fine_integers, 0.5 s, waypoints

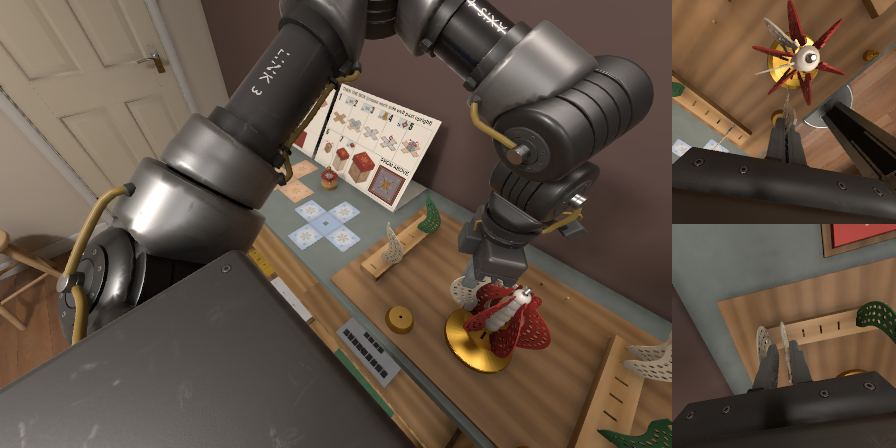R 619 -260 154, 0 0 -100, -100 4 0, 16. L 433 70 211, 0 0 -100, -87 -50 0, 1. Base. Camera 105 58 593, 48 50 -72, 72 -69 0
61857,-26049,15363,-21785,22619,-37,1608,43276,6987,21133,27200,-15707,55,108,0,0,0

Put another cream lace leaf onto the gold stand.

61865,-26105,15389,-21786,22616,-26,1608,44458,4226,20176,26904,-16194,53,8,-4,0,12
